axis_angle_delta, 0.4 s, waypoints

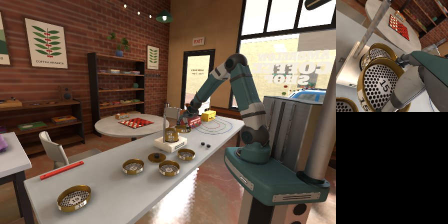R 272 -477 181, 0 1 -100, 37 -93 -1, 96, tips 17 -24 117, 22 112 120, 5 110 124. Base. Camera 527 577 550, -12 -97 -22, -99 12 4

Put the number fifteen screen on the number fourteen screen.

position: -0.3 -0.2 0.0; rotation: -0.77 0.63 -0.10 0.4; thumb: -0.3 1.3 0.4; index: -0.2 -2.5 0.5; middle: 0.1 -2.0 0.2
base: 0.0 0.0 0.0
